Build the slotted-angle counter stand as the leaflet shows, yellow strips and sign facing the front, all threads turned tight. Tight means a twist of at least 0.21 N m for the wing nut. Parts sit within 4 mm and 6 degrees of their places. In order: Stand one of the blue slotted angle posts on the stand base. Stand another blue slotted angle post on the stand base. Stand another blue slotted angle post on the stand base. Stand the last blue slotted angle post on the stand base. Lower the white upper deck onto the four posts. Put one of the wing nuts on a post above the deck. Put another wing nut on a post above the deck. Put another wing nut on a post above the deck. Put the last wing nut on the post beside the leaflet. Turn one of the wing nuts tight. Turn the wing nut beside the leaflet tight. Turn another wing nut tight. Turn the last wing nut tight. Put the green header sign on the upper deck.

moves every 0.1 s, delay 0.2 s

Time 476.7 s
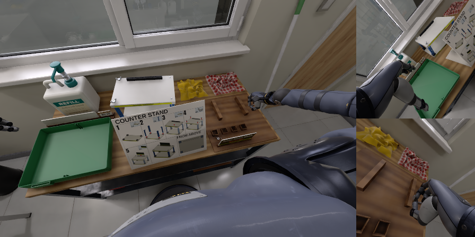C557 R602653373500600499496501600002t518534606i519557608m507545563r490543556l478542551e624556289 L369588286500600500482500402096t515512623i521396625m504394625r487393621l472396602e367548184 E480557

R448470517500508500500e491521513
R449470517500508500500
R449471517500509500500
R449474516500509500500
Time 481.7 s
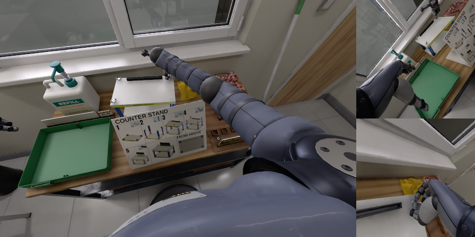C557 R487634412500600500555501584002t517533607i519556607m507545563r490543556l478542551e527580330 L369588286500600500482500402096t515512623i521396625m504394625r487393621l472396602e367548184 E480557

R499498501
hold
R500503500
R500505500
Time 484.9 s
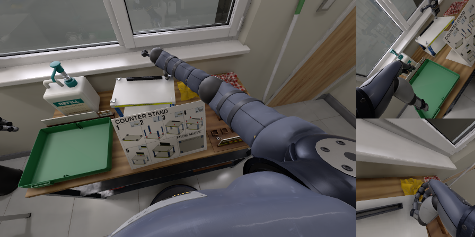C557 R487635413500600500555501584002t517534606i518557607m507545563r490543556l478542551e526580330 L369588286500600500482500402096t515512623i521396625m504394625r487393621l472396602e367548185 E480557

Rt500495501i499504500
Rt500497500i499505500m500499502r500499501l500499501
Rt500500499m500499506r500499502
R500499500m500498507r500498506l501498505
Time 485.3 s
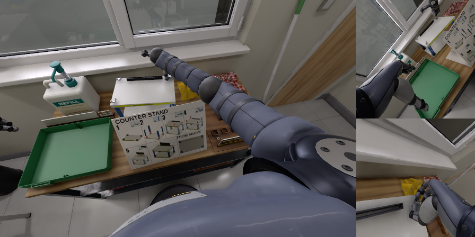C557 R487635413500600500555501584009t517529608i518561608m507545563r490543556l478542551e526580330 L369588286500600500482500402096t515512623i521396625m504394625r487393621l472396602e367548184 E480557

R500496500m500499507r500499504l501499504
R501492500m500500506r500497504l501498504
R505487498500498500500r500499505l500499504
R510484496500495500500t500496500i499504500l500500504
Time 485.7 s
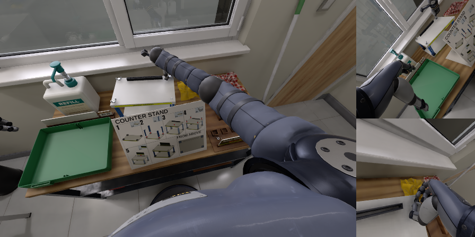C557 R486634413500600500555501584009t517529607i518564608m507543571r490541561l479540555e526580330 L369588286500600500482500402096t515512623i521396625m504394625r487393621l472396602e367548184 E480557

R522485491500489501500t499489501i498512500
R533488485500484502500i499511500m500500501r500500502e566515501
R546494479500478502500t499492501r500500501
R553498475500474502500t500497499
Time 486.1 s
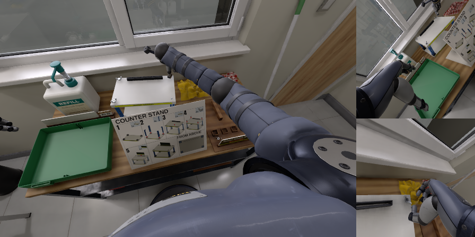C557 R493628410499600500545500589019t517523607i517571608m507543574r490540565l478539559e538582332 L369588286500600500482500402096t515512623i521396625m504394625r487393621l472396602e367547184 E480557

R555500472500472503500
R553500469500471503500
R550500465499471503500
R547500462499472503500e572477464
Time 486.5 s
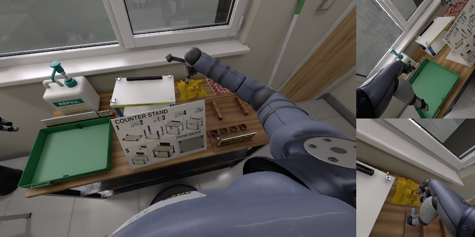C557 R514626399496600500509500600026t516518607i516576608m507543574r490540566l478539560e573588325 L369588286500600500482500402096t515512623i521396625m504394625r487393621l472396602e367548184 E480557

R544500459499472503500
R542501456498472503500
R537504456498472503500
R532509458498474503500
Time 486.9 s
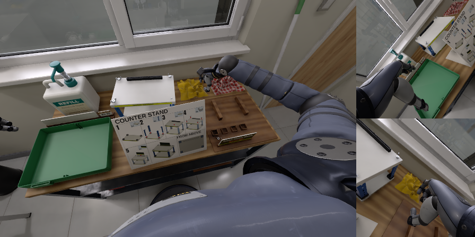C557 R533626382493600497468500595026t516518607i516576608m507543574r490540566l478539560e603579310 L369588286500600500482500402096t515512623i521396625m504394625r487393621l472396602e367548184 E480557

R525516462498476502500
R520521465498477502500
R515526467498478502500
R513528468498479502500
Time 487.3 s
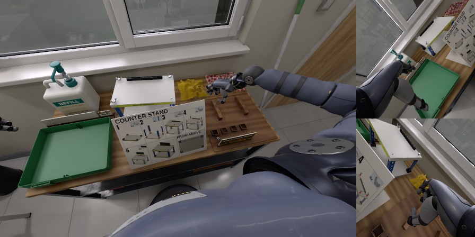C557 R546631364493599493435501576026t516518607i516576608m507543574r490540566l478539560e619564296 L369588287500600500482500402096t515512623i521396625m504394625r487393621l472396602e367548185 E480557

R512529467498480502500
R512529468498480501500
R511529468498479501500
R510529468498479501500
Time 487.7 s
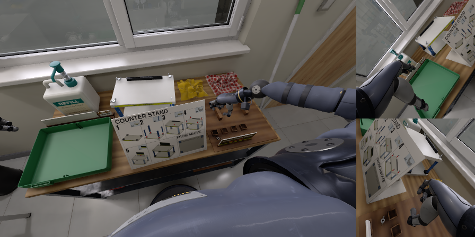C557 R552644348494599487413501549026t516518607i516576608m507543574r490540566l478539560e622560291 L369588286500600500482500402096t515512623i521396625m504394625r487393621l472396602e367548185 E480557

R510528472499482501500
R508528477499485501500
R505528484499490501500
R503527491499494500500
